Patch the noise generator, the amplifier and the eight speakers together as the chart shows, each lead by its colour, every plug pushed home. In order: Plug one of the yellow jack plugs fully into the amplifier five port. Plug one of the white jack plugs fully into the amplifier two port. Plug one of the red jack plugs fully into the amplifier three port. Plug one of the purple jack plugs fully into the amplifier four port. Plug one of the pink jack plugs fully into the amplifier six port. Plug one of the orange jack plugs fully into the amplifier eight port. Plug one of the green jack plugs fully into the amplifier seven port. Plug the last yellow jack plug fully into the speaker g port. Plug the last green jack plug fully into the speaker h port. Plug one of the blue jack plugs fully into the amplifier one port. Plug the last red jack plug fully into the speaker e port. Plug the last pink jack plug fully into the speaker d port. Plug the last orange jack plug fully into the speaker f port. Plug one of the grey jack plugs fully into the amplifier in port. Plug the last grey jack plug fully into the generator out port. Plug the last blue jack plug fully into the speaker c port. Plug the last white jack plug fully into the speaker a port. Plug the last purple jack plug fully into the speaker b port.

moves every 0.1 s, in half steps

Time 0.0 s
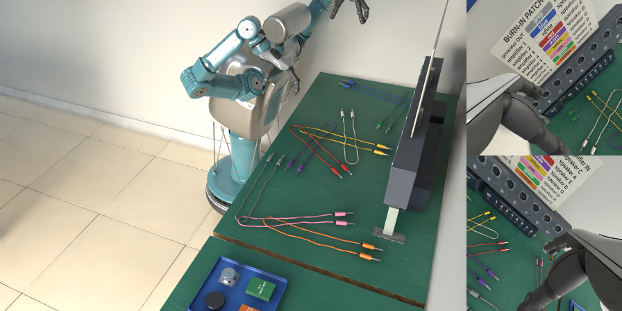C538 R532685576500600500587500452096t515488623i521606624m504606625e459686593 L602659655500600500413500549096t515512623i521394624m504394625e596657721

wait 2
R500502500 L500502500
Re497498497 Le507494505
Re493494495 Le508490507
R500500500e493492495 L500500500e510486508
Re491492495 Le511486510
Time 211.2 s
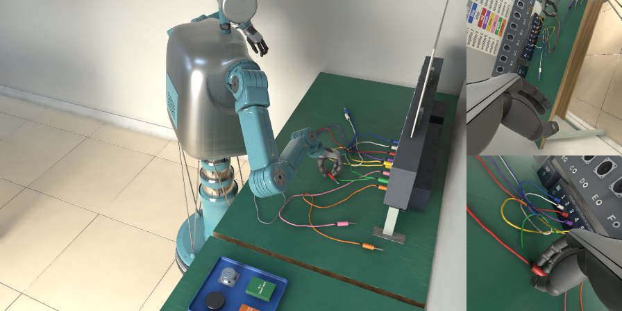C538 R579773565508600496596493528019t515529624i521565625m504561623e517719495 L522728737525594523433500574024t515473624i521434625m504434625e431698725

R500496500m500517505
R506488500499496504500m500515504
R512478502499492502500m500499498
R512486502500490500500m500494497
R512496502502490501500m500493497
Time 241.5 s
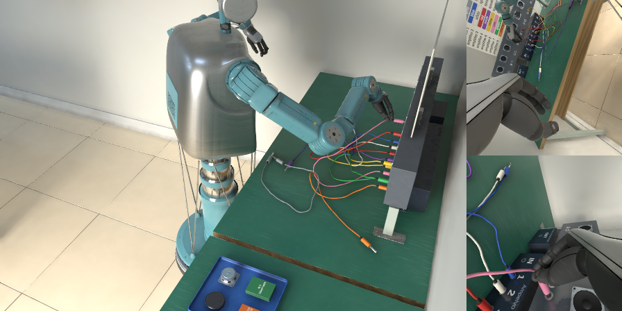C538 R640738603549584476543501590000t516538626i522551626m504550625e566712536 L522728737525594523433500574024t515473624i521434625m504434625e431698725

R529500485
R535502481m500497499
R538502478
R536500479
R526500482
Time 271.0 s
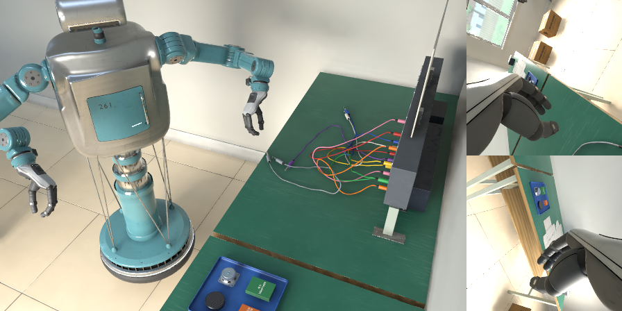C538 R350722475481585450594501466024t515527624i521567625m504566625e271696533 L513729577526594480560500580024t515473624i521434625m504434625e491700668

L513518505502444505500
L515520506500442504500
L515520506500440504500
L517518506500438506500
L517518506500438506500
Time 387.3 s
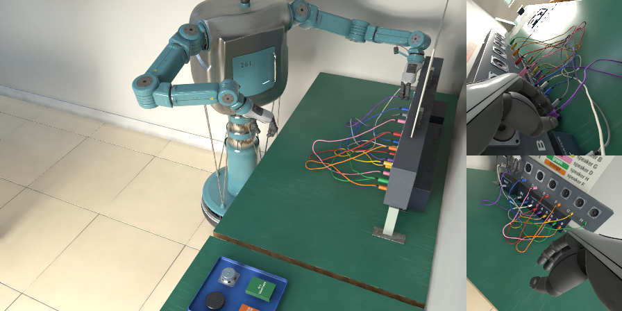C538 R518728573507597524597500474024t515527624i521567625m504566625e420685576 L667737640509599506543490590008t517466625i523444625m504444625e629695709

L503502491532500482500
L503500493529500485500
L502500494519500490500
hold
hold
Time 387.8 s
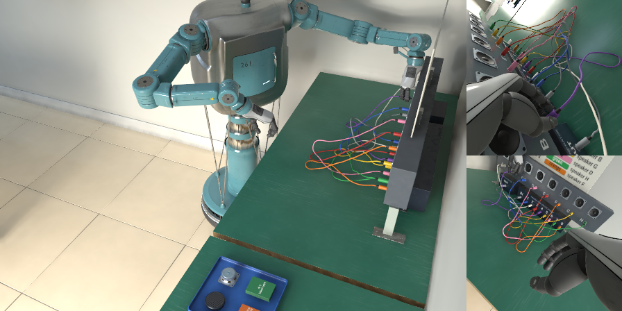C538 R518728573507597524597500474024t515527624i521567625m504566625e420685576 L667737639518596523541471587008t517466624i523444625m504444625e630694703

L502500501
hold
Lt500488497i498508497m500503499
L500500500t501500500i500500501m500501500
Lt500501500i500499500m500499500
Lt500501500i501499500m500498500
L497500503494500498500t500501499i500498499m500498499
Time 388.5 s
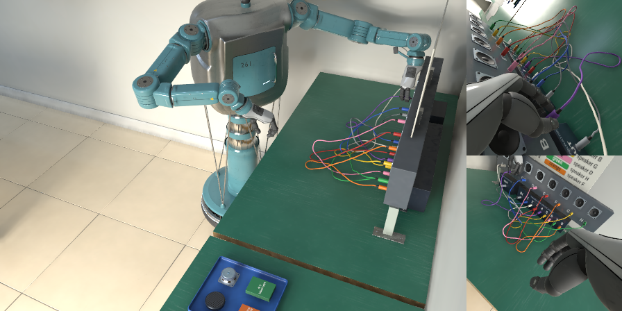C538 R518728573507597524597500474024t515527624i521567625m504566625e420685576 L667737639518596522541472587012t517469625i524442626m504442625e630694703

L493502508488502493500t500502500i500497500m500497500
L487502512481504487500t500504499i500496499m500496500
L482502515475506482500t500503500
L482502515473506481500t499500500i499497500
L482502513477506483500m500498500e491450576
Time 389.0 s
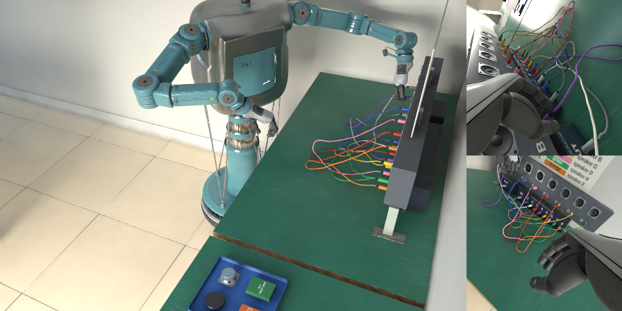C538 R518728573507597524597500474024t515527624i521567625m504566625e420685576 L664738641532595503541483589019t517472624i523438625m504438625e628690721

L485502512480504486500t499498500i498499500e492446561
L483504506480504486500e488466551
L483506506480504486500t499499500e481496544
L484506509480504486500e471530543
L489504513480502486500
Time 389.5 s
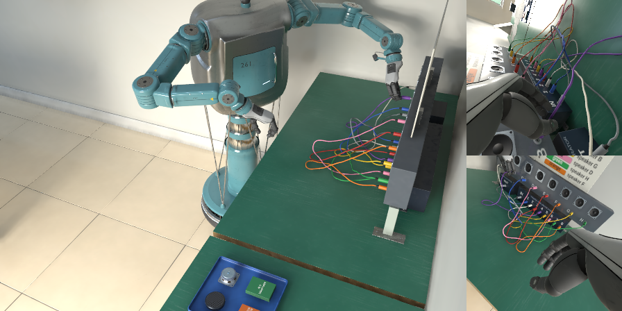C538 R518728573507597524597500474024t515527624i521567625m504566625e420685576 L660738642544589484543494590018t515470624i521437625m504437625e624686734

L489504513480500486500
L490504511485500488500
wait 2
L500500500500500500500
L500500500
Lt500497500i500501500m500502500
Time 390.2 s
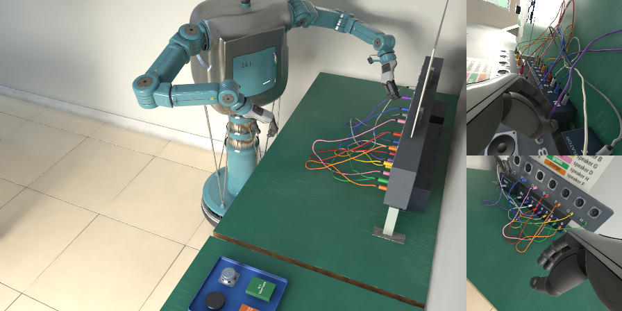C538 R518728573507597524597500474024t515527624i521567625m504566625e420685576 L659738644550584477543500590018t515470625i521437625m504437625e617695740

Lt500495500i500504500m500504500
Lt500495500m500504500
Lt500495500i500504500m500504500
Lt500495500i500504500m500504500
Lt500495500i500504500m500504500
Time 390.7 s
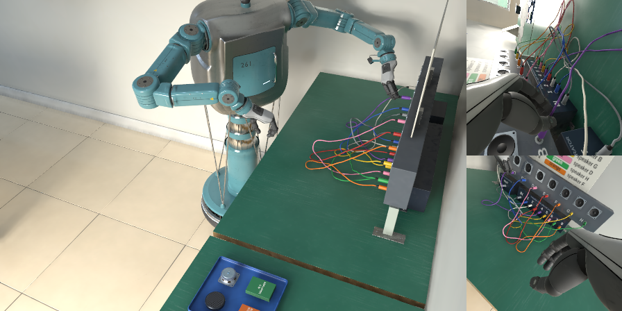C538 R518728573507597524597500474024t515527624i521567625m504566625e420685576 L659738644550584477543499590007t515463625i521442625m504442625e617695740

Lt500495500i500504500m500505500
Lt500495500i500505500m500505500
Lt500493499i500505500m500505500
Lt500493499i500506499m500505500
Lt499497499i500507499m499500500
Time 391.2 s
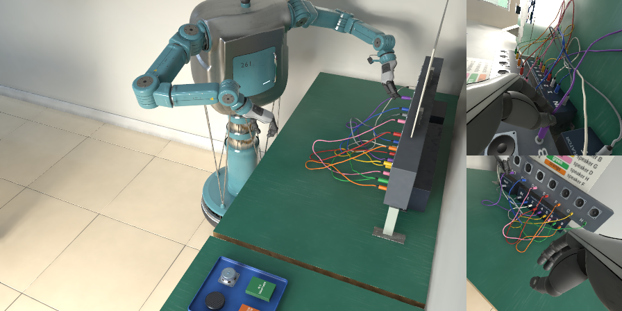C538 R518728573507597524597500474024t515527624i521567625m504566625e420685576 L658738644550584477543499590000t516461626i522446626m504448626e617695740

Lt500489496i499507497m500503498
L503502499t500488496i499507497
L510502495
L521500491i499507498
L528500487
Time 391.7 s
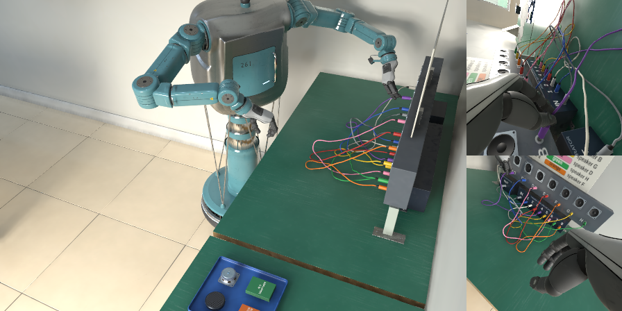C538 R518728573507597524597500474024t515527624i521567625m504566625e420685576 L659738643549584477543500590000t516461625i522446626m504449624e618694739

L535500485m500502500
L538500484
L544500484
L532502488
hold
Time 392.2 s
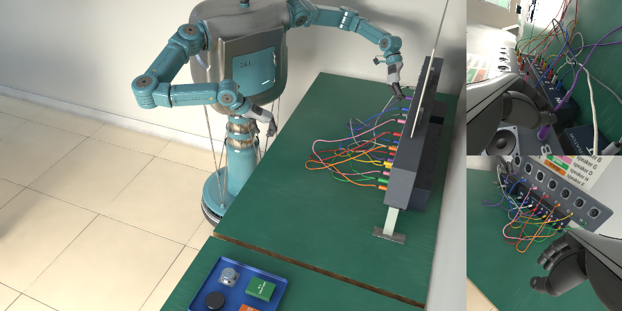C538 R517728573507597524597500474024t515527624i521567625m504566625e420685576 L663738641548585477544499590000t518460625i522445627m505452623e621691735

hold
L514500497499498497500
L503500499501498498500t497495498i499504498m500495502
L501500498t497504499i499496499m500488502
L503500499500500500500t497512499i499490499m500485502
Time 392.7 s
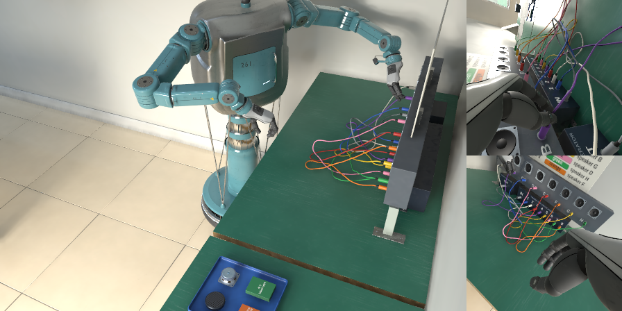C538 R518728573507597524597500474024t515527624i521567625m504566625e420685576 L663739641548585478543499590000t518460625i522444626m504448624e621691736

Lt497514499i499489499m500486501
L503500499t496513499
Lt498506500i500496500
L497498501t499501500
L492484504
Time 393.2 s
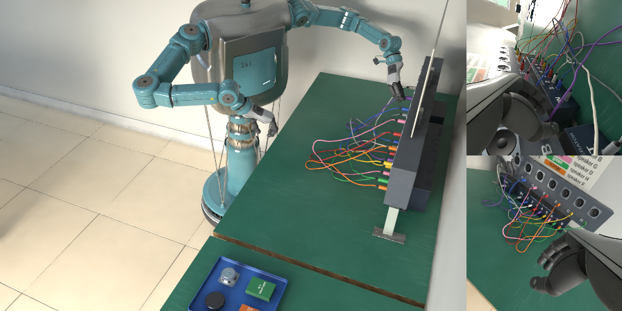C538 R518728573507597524597500474024t515527624i521567625m504566625e420685576 L663738641548585478543499590026t515474624i521433626m504434625e621691736

L487468506
L477456511
L467452515
L447452527501500503500
L430456538504500508500
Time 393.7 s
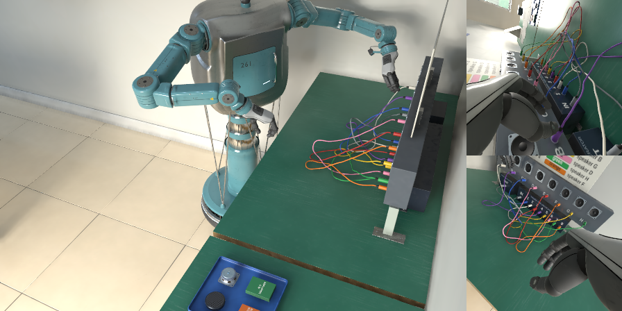C538 R518728573507597524597500474024t515527624i521567625m504566625e420685576 L657729644548585478543499590025t515473624i521433626m504434625e617694740

L422480548507500515500
L428506550512500524500
L444518541512500526500
L462516528509500521500
L479512516e492498510
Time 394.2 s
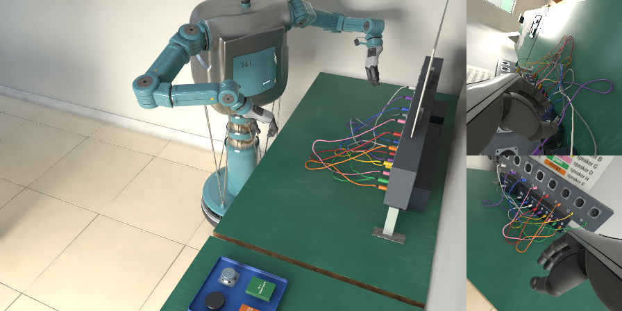C538 R518728573507597524597500474024t515527624i521567625m504566625e420685576 L639727656533593485543500590025t515473624i521433626m504434625e609699747

hold
hold
hold
L500500500
hold
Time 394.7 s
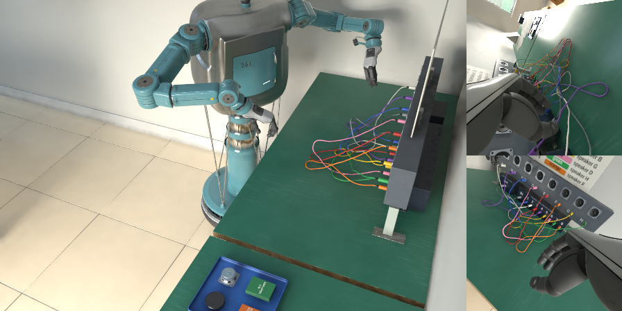C538 R518728573507597524597500474024t515527624i521567625m504566625e420685576 L638728656532594485543499590025t515473624i521433626m504434625e609698747

hold
hold
hold
hold
